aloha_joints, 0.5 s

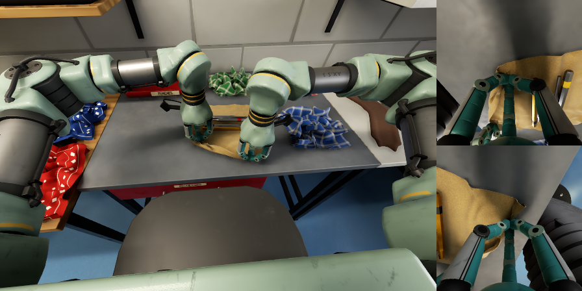R joints 97 36 -91 128 -118 108 71, 377 -130 798, -1 0 -100, -97 24 1, 0, tips 0 -6 147, 5 4 147, -6 4 147. L joints 94 18 -89 100 -122 112 63, 465 27 799, 0 0 -100, 96 28 0, 0, tips 0 6 146, 5 -3 146, -5 -3 146. Torso joints 178. Base. Head -5 51. Camera 101 -7 1207, 62 -5 -78, -8 -100 0
[1.640, 0.308, -1.555, 1.749, -2.135, 1.949, 1.095, 0.00, 0.000, 0.006, 0.146, 0.005, -0.003, 0.146, -0.005, -0.003, 0.146, 1.689, 0.631, -1.594, 2.230, -2.065, 1.879, 1.238, 0.00, 0.000, -0.006, 0.147, 0.005, 0.004, 0.147, -0.006, 0.004, 0.147, 0.178, 0.000, 0.000, 0.000, -0.082, 0.897]

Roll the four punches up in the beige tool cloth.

[1.634, 0.309, -1.556, 1.756, -2.139, 1.945, 1.101, 0.28, 0.000, -0.021, 0.127, -0.027, 0.016, 0.116, 0.027, 0.016, 0.115, 1.684, 0.631, -1.597, 2.232, -2.071, 1.876, 1.243, 0.00, 0.000, 0.005, 0.141, -0.008, -0.005, 0.138, 0.007, -0.004, 0.139, 0.178, 0.000, 0.000, 0.000, -0.082, 0.897]
